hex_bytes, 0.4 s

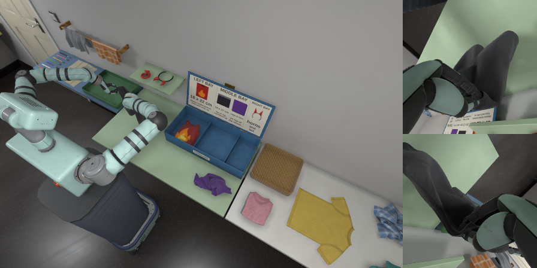R -392 1014 927, 24 43 87, -77 63 -10, 0, tips 9 41 101, 19 46 104, 4 51 105. L -527 997 1023, 65 43 63, -19 -71 68, 0, tips 12 -38 102, 18 -45 106, 4 -43 105. Base. Camera 1385, 0 83 56, 100 -1 0

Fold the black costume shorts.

79B73E8A27AB8146C5FFF80080080080080080080080080089582D8488457FF7E1FFF800800800800800800800800800800800800
